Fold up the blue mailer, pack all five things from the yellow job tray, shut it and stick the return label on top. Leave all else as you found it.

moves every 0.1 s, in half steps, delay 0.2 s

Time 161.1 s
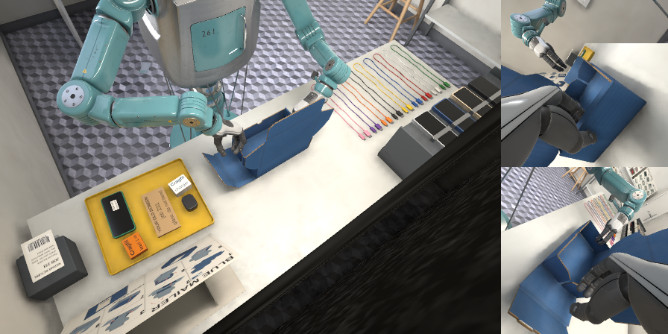C560 R491691372511598482588499548020t515529625i521564625m504564626e396648381 L555707410498595469581519555003t515464624i522446625m504445627e567683503

R425512460531516450500
R429522460529514451500
R450550462523510451500
R474578468518504454500
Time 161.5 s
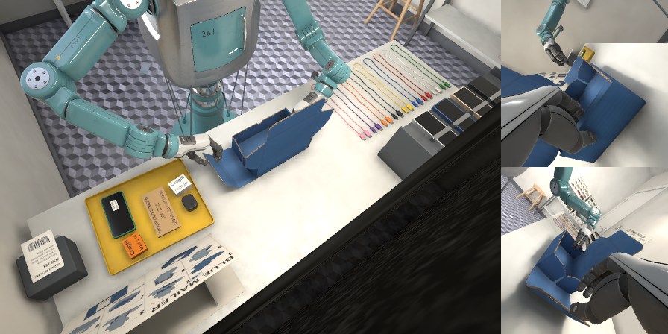C560 R476693364544590500584458534020t515529625i521564625m504564626e378646392 L555707410499595469581519555003t515464624i522446625m504445627e568683503

R495584478511500463500e545602531
R504568490505498476500e549582523
R506540498502498488500e532544510
R504516500
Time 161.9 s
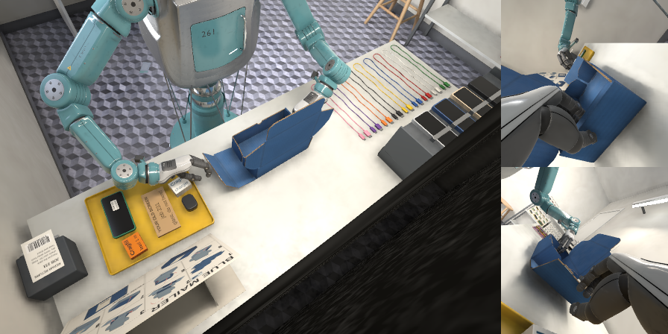C560 R474707359566575506571435528020t515529625i521564625m504564626e384664398 L555707410499595469581519555003t515464624i522446625m504445627e568683503

hold
hold
hold
R514500507498498501500t500494500i500506500m500506500
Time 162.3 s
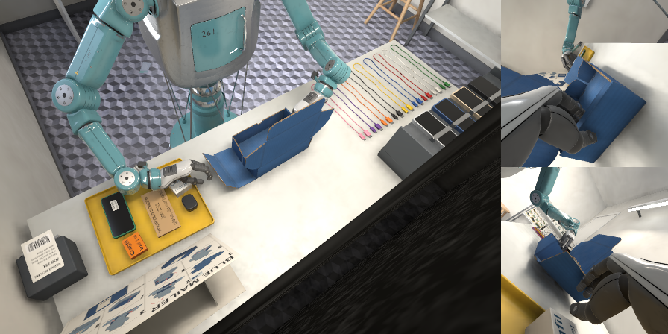C560 R475709359568573506569434528020t515529625i521564625m504564626e386666398 L555707410499595469581519555003t515464624i522446625m504445627e568683503

R527498513496496502500t500489500i500511500m500512500
R534486514497494499500t500486500i500514500m500514500
R534476514498492496500m500511500
R537474515498490496500m500508500 L500500500
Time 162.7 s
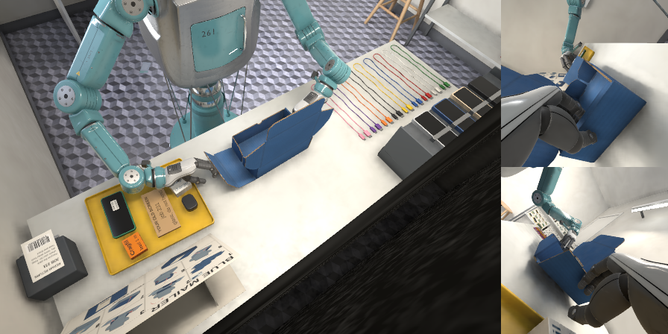C560 R479708361567574507569434531040t515519625i521575625m504574626e387666398 L555707410499595469581519555003t515464624i522446625m504445627e568683503

R541478515498490496500i500501500m500505499
R541482515498490494500
R539490516498490494500m500499500
R536504520501494491500m500497501
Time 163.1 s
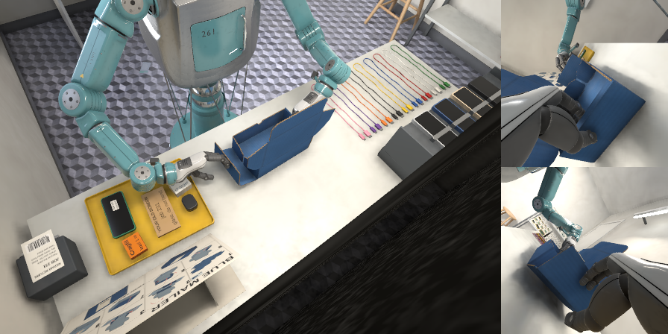C560 R487703364569572510564433537051t515514625i521578625m504582625e392668396 L555707410499595469581519555003t515464624i522446625m504446626e568683503

R531516522504496488500e526522506
R526522522505498487500i500502500
R526518520504498490500
R522500517501496493500
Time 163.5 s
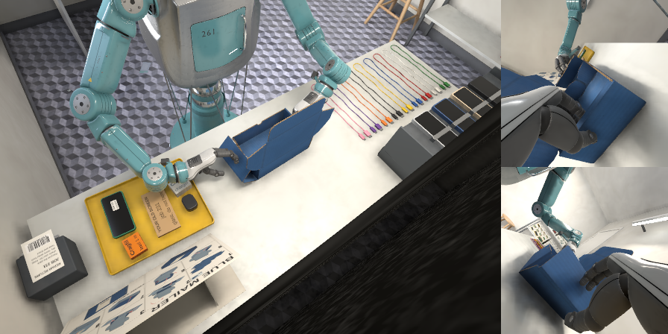C560 R494705369574566514557427538051t515514625i521579625m504579626e397672396 L555707410499595469581519555003t515464624i522446625m504446626e568683503

R521480513499492498500
R524470512496488502500
R532472515494484502500i500500501
R537480517494482500500
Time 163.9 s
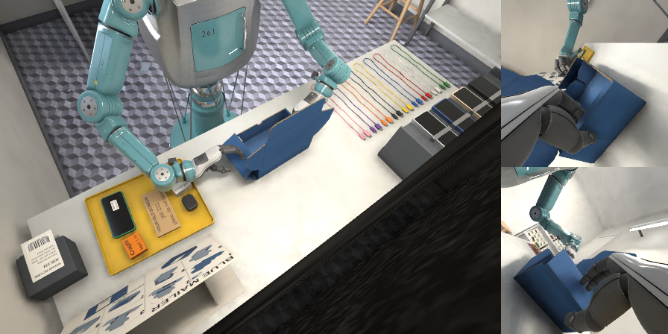C560 R499702372575564518553426541051t515514625i521580625m504579626e401673396 L555707410499595469581519555003t515464624i522446625m504446626e568683503

R539488521494480500500
R539494521494480500500t500501500i501499500
R536498520494482502500
R524500512
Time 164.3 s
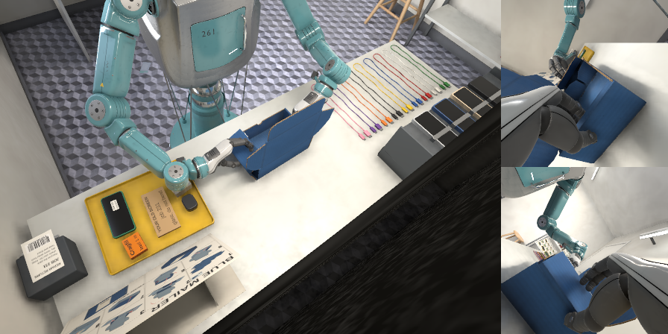C560 R507699376571565526547428551052t515513625i521581626m504579626e409672392 L555708410499595469581519555003t515464624i522446625m504446626e567683503

Li497520490m501508496
Ri500499500
Ri500498499
Rt500502499
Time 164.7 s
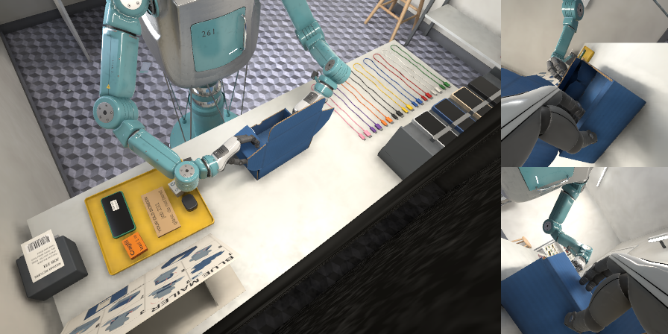C560 R509699378570566528546429554051t515514625i522580626m504579626e413672391 L555707410499595469581519555003t515464624i522446625m504446626e568683503

R506504500494500507500t500501500i499494500m500494500e498488490
R519508499483504522500
R525510498475506534500t500499500m500494499
R523512499471510540500i500494500m500495500
R517512499471512540500t500505499i500496499m500498499
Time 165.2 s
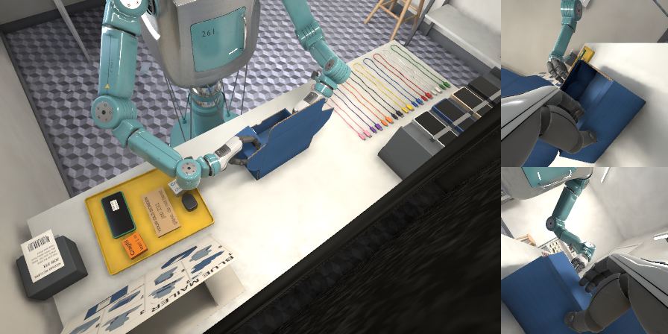C560 R512700377563575521553439558046t515514624i521576626m504574626e413668387 L555707410499595469581519555003t515464624i522446625m504446626e567683503

R512510497473512535500t500508500i500495499
R508510494481512527500m500500499
R505510491492516523500t500506500i500496500m500498500
R503512492497516519500t501505499i500495499m500497500
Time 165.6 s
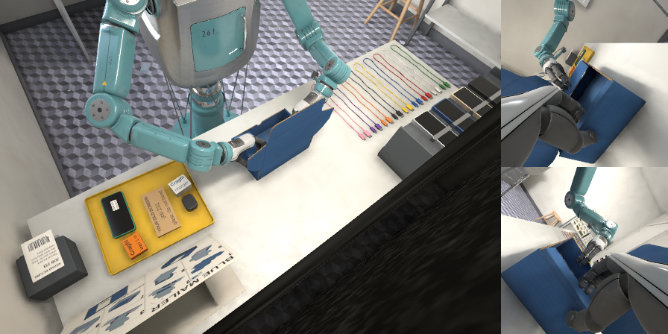C560 R514703376541591501571467563039t515518624i521572625m504571625e413661382 L555708410499595469581519555003t515464624i522446625m504446626e567683503

R501516497496508512500i500494499m500497500
R503518501495502509500t501504499i500494499m500497500
R503520501495500509500i500496500e511494495
R503520501495500509500
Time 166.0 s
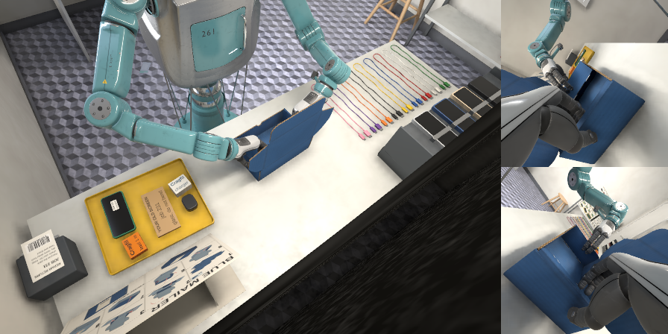C560 R514706375530595495579478557031t515522624i521568625m504568624e415659381 L555708410499595469581519555003t515464624i522446625m504446626e567683503

R501520502495500509500t500504500i500498500m500499500
R501518502496498506500t500505500i500497500m500498500
Rt500506500i500496500m500498500
R501504502498500501500t501507499i500496499m500497500
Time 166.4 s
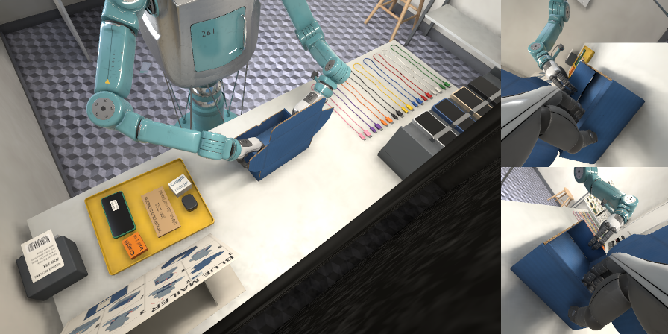C560 R514710375525597491580485558027t515524623i521566625m504566625e417658380 L555708410499595469581519555003t515464624i522446625m504446626e567683503

Rt501507499i500496499m500497500
Rt501505500i500498500m500498500
Rt501503500i500499500
Rt501504500
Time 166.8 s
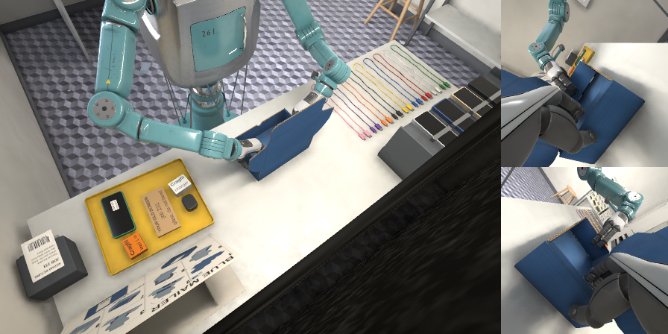C560 R514710375524597490580486558023t515525624i521563625m504563625e417658380 L555707410499595469581519555003t515464624i522446625m504446626e567682503

R501506502504498498500t501513497i499493498m500497499
R500508500507498497500t501515496i499492497
R497510497509498496500t502517495i500490497m500495498
R497512497509500496500i500490497m500494498
R494514496509500496500t502516496i500489497
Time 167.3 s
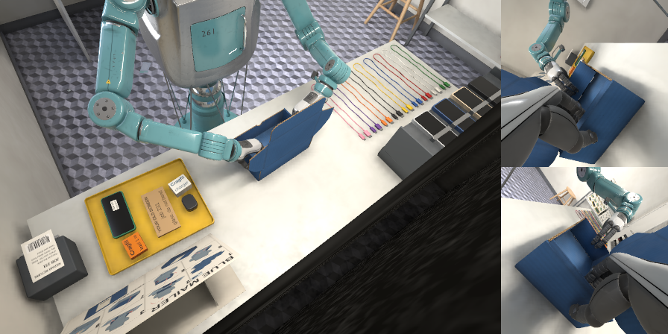C560 R514711375525597493580484558020t515528624i521562624m504562625e417659381 L555707410499595469581519555003t515464624i522446625m504446626e567682503

R494516496511498495500i499488497m500493498
R493518494509498496500t503515496i499487496
R491518495505500496500t503514496i499486495m500491497
R492518497
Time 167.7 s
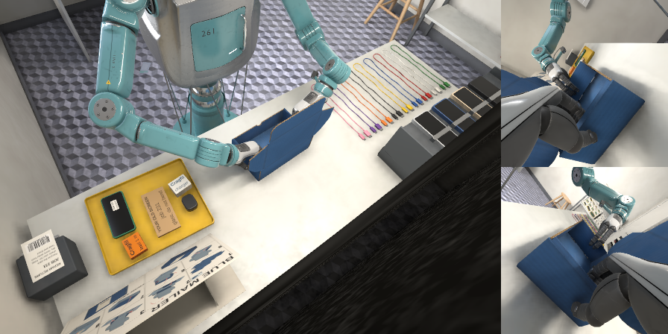C560 R513711374528596499579477557015t514532622i521562625m504562625e417660382 L555707410499595469581519555003t515464624i522446625m504446626e567682503

R494516496t503513496i499486494m501491496 Lt506472488i497521489
hold
R497514499t504512496i500485494m501490495
hold
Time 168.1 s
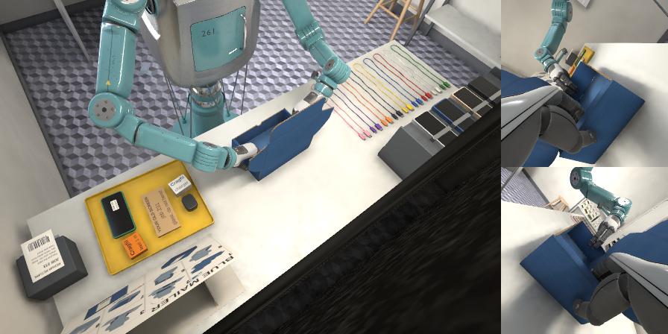C560 R512712373530595500578476557010t514536621i520560624m504561625e416661382 L555707410499595469581519555003t515464624i522446625m504446626e567682503

Rt504514496i500484494
hold
Rt504515495i498484493m500490495
hold
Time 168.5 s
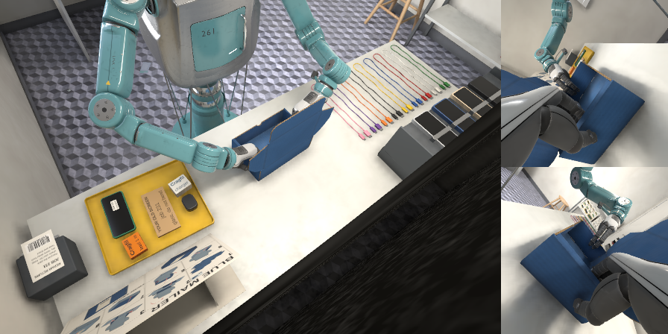C560 R512712373530595500578476557009t515537621i522559624m505561624e416661382 L555707410499595469581519555003t515464624i521446625m504446626e567682503

R496514502497500499500t503509498i499489496m500493498
R496514502489502494500t504504499i501492497m500495498
R497516503482504488500t504501501i501493498m500496499
R497518503479504487500t503500501i500495498m500495498
